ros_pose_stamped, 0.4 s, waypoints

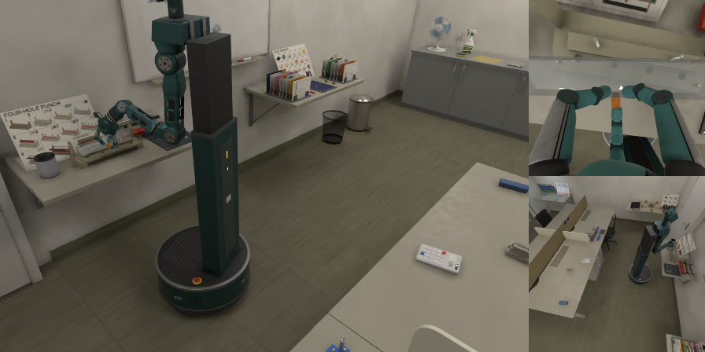R 469 69 104, 36 -12 -92, -63 -77 -15, 27, tips 0 -19 150, 15 9 150, -26 15 153. Base. Camera -908 1329 950, 32 -79 -52, -92 -39 2
pose: {position: {x: 0.4687, y: 0.0687, z: 0.1035}, orientation: {x: -0.919, y: 0.342, z: -0.194, w: 0.009}}
gripper: {position: 0.0273}
thumb: {thumb_x: 0.0000, thumb_y: -0.0188, thumb_z: 0.1502}
index: {index_x: 0.0152, index_y: 0.0088, index_z: 0.1500}
middle: {middle_x: -0.0256, middle_y: 0.0148, middle_z: 0.1530}
base: {forward: 0.0000, left: 0.0000, turn_left: 0.000}

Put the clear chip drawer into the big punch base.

pose: {position: {x: 0.4236, y: 0.0566, z: 0.0628}, orientation: {x: -0.912, y: 0.411, z: -0.012, w: 0.010}}
gripper: {position: 0.0122}
thumb: {thumb_x: 0.0000, thumb_y: -0.0150, thumb_z: 0.1487}
index: {index_x: 0.0079, index_y: 0.0046, index_z: 0.1460}
middle: {middle_x: -0.0094, middle_y: 0.0057, middle_z: 0.1460}
